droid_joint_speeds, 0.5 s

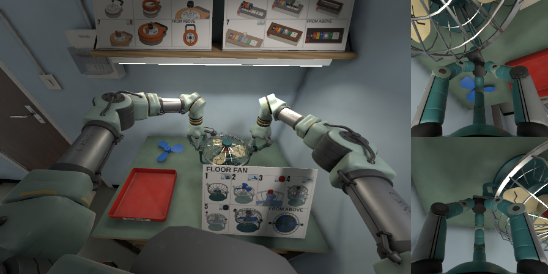R joints 85 11 -88 46 -128 106 105, 655 -120 1037, 0 0 -100, 23 97 0, 20, tips 0 -18 146, 15 9 145, -15 9 145. L joints 95 25 -108 73 -108 90 -145, 600 174 1037, 0 0 -100, -96 -28 0, 20, tips 0 18 146, 16 -9 145, -15 -10 145. Torso joints 498. Base. Head 13 41. Camera 112 19 1541, 74 17 -66, 22 -98 0

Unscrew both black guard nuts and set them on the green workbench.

[0.07, -0.01, -0.20, -0.01, 0.23, -0.11, -1.76, 0.97, 0.000, -0.003, 0.002, 0.002, -0.001, 0.002, -0.001, 0.001, 0.002, -0.07, 0.02, 0.13, 0.00, -0.13, 0.11, 1.86, 0.96, 0.000, 0.003, 0.002, 0.003, -0.003, 0.004, -0.004, -0.001, 0.004, 0.000, 0.000, 0.000, 0.000, 0.00, 0.00]
